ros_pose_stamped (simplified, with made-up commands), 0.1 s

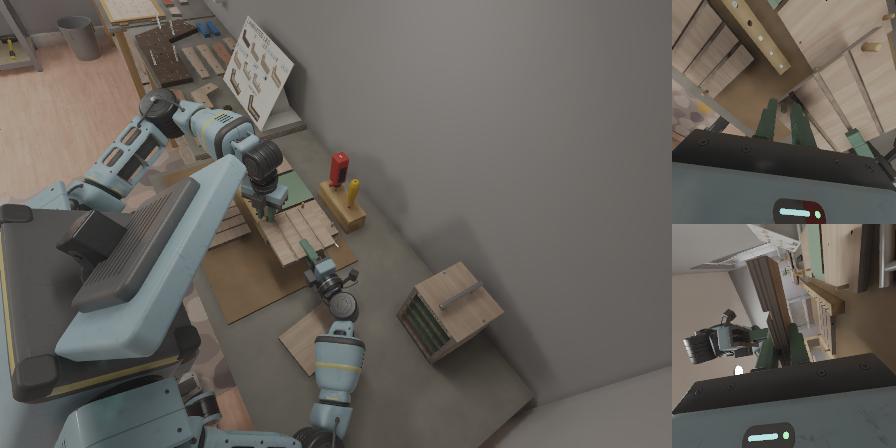R 543 16 145, 1 100 0, -3 0 -100, 15. L 489 136 176, -2 -1 -100, 62 -78 0, 20. Base. Camera 266 -427 944, 39 46 -79, 84 -53 11
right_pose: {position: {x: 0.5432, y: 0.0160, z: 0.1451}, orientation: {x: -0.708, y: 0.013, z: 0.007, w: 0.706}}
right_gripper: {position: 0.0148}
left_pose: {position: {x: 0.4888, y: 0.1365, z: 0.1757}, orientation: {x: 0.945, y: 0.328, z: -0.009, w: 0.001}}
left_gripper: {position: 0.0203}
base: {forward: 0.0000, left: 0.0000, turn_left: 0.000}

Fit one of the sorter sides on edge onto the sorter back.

right_pose: {position: {x: 0.5411, y: 0.0058, z: 0.1482}, orientation: {x: -0.725, y: 0.009, z: 0.006, w: 0.689}}
right_gripper: {position: 0.0013}
left_pose: {position: {x: 0.4884, y: 0.1490, z: 0.2013}, orientation: {x: 0.945, y: 0.328, z: -0.008, w: 0.001}}
base: {forward: 0.0001, left: 0.0000, turn_left: 0.000}
